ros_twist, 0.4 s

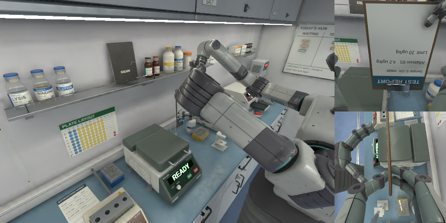R 603 -38 491, -5 51 -86, 100 -1 -7, 0, tips 0 -8 145, 12 7 146, -12 7 146. L 546 39 411, 100 0 -6, 0 -100 0, 126, tips 0 97 130, 12 -95 133, -12 -96 133. Camera 80 691 811, 62 -63 -47, -71 -70 1

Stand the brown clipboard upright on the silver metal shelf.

right_twist: {linear: {x: 0.005, y: 0.002, z: 0.002}, angular: {x: -0.02, y: -0.02, z: 0.01}}
right_gripper: {position: 0.000}
right_thumb: {thumb_x: 0.000, thumb_y: 0.000, thumb_z: 0.000}
right_index: {index_x: 0.000, index_y: 0.000, index_z: 0.000}
right_middle: {middle_x: 0.000, middle_y: 0.000, middle_z: 0.000}
left_twist: {linear: {x: 0.006, y: -0.045, z: 0.000}, angular: {x: 0.00, y: 0.00, z: 0.00}}
left_gripper: {position: 0.126}
left_thumb: {thumb_x: 0.000, thumb_y: 0.000, thumb_z: 0.000}
left_index: {index_x: 0.000, index_y: 0.000, index_z: 0.000}
left_middle: {middle_x: 0.000, middle_y: 0.000, middle_z: 0.000}
